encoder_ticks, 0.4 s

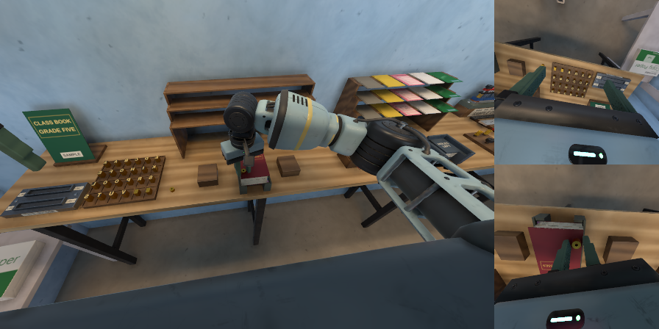R joints 99 18 -80 90 79 -97 55, 492 -46 957, -1 0 -100, -28 96 0, 24. L joints 132 70 -83 114 -71 113 -132, 384 369 1171, 0 0 -100, 0 100 0, 110. Torso joints 459. Base. Head -8 49. Camera 158 -11 1372, 65 -9 -76, -14 -99 0
3169,2250,1138,3077,2950,949,2672,24,3552,2849,1109,3340,1242,3329,542,110,459,0,0,2048,1956,2607

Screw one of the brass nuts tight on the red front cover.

3189,2256,1109,3081,2970,974,2089,24,3551,2849,1109,3340,1241,3328,542,110,459,0,0,2048,1956,2606
